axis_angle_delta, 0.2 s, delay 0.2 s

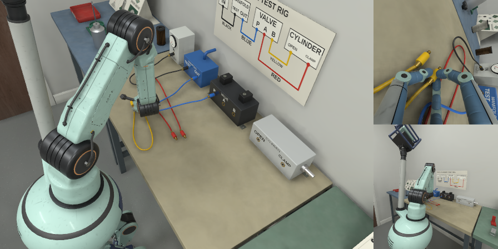R 298 388 22, 12 80 -59, 88 19 43, 11, tips 0 -15 145, 9 5 142, -12 9 145. Base. Camera 45 -589 924, 31 61 -73, 90 -43 2

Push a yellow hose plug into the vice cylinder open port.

position: 0.0 -0.3 2.9; rotation: 0.98 -0.19 -0.01 10.3; gripper: 1.1; thumb: 0.0 0.2 -0.2; index: 0.3 0.2 0.2; middle: 0.0 -0.5 0.0
base: 0.0 0.0 0.0
